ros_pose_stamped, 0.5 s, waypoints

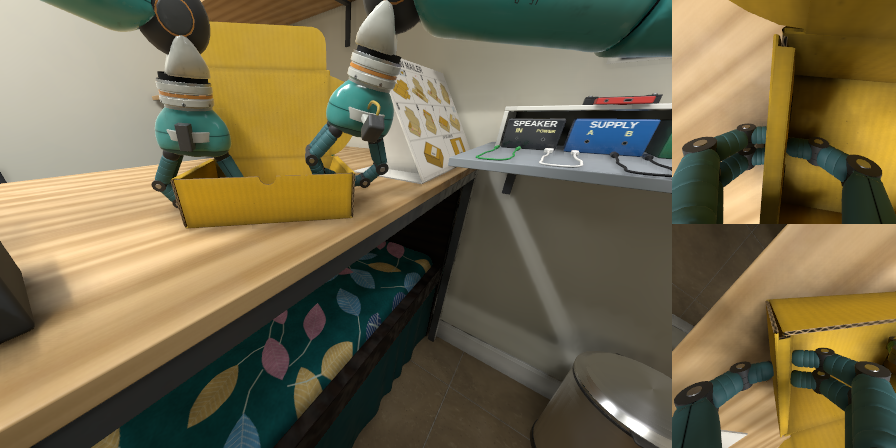R 559 -62 874, 27 22 -94, -8 98 20, 14, tips 0 -18 129, 12 14 129, -12 13 130. L 571 151 843, 14 11 -98, 8 -99 -10, 5, tips 0 10 128, 12 -12 129, -12 -12 129. Base. Head -7 25. Camera 191 -12 977, 90 -11 -42, -12 -99 0
right_pose: {position: {x: 0.5591, y: -0.0616, z: 0.8745}, orientation: {x: -0.026, y: 0.984, z: 0.108, w: 0.138}}
right_gripper: {position: 0.0141}
right_thumb: {thumb_x: 0.0000, thumb_y: -0.0177, thumb_z: 0.1287}
right_index: {index_x: 0.0115, index_y: 0.0144, index_z: 0.1291}
right_middle: {middle_x: -0.0115, middle_y: 0.0126, middle_z: 0.1297}
left_pose: {position: {x: 0.5708, y: 0.1512, z: 0.8432}, orientation: {x: -0.995, y: -0.037, z: -0.072, w: 0.051}}
left_gripper: {position: 0.0046}
left_thumb: {thumb_x: 0.0000, thumb_y: 0.0097, thumb_z: 0.1276}
left_index: {index_x: 0.0115, index_y: -0.0117, index_z: 0.1288}
left_middle: {middle_x: -0.0115, middle_y: -0.0123, middle_z: 0.1292}
base: {forward: 0.0000, left: 0.0000, turn_left: 0.000}
head: {pan: -0.122, tilt: 0.435}

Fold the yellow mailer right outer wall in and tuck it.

right_pose: {position: {x: 0.5571, y: -0.0569, z: 0.8636}, orientation: {x: -0.025, y: 0.992, z: 0.032, w: 0.118}}
right_gripper: {position: 0.0292}
right_thumb: {thumb_x: 0.0000, thumb_y: -0.0248, thumb_z: 0.1292}
right_index: {index_x: 0.0115, index_y: 0.0234, index_z: 0.1302}
right_middle: {middle_x: -0.0115, middle_y: 0.0213, middle_z: 0.1308}
left_pose: {position: {x: 0.5711, y: 0.1494, z: 0.8385}, orientation: {x: -0.995, y: -0.039, z: -0.071, w: 0.053}}
left_gripper: {position: 0.0000}
left_thumb: {thumb_x: 0.0000, thumb_y: -0.0023, thumb_z: 0.1215}
left_index: {index_x: 0.0115, index_y: 0.0041, index_z: 0.1179}
left_middle: {middle_x: -0.0115, middle_y: 0.0013, middle_z: 0.1212}
base: {forward: 0.0000, left: 0.0000, turn_left: -0.001}
head: {pan: -0.124, tilt: 0.434}
